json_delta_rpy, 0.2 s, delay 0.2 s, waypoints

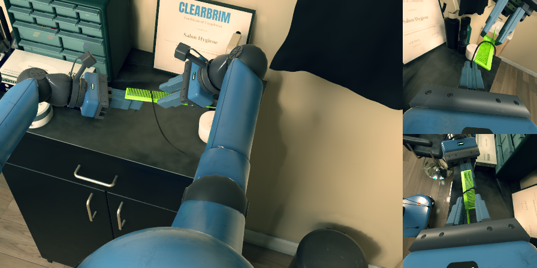R 693 -13 174, 4 73 -68, 95 19 26, 26. L 698 61 121, 41 -84 -34, -90 -44 0, 2. Camera 14 -237 935, 61 12 -78, 28 -96 6

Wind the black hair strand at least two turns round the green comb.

{"right": {"position": {"x": -1.2, "y": -1.0, "z": 1.4}, "rotation": {"roll": 0.0, "pitch": -0.1, "yaw": -0.1}, "grip": 0.00}, "left": {"position": {"x": -65.0, "y": -14.5, "z": 27.6}, "grip": 0.06}}
